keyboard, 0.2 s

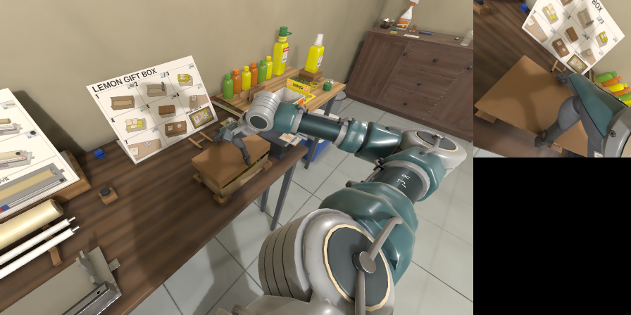R -18 452 466, 2 100 -1, -71 2 71, 96, tips 15 -26 115, 22 121 115, 4 121 117, -12 121 112, -28 112 97. Base. Head -56 45. Camera 560, 0 71 70, 100 0 0

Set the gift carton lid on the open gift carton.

> f2 x1
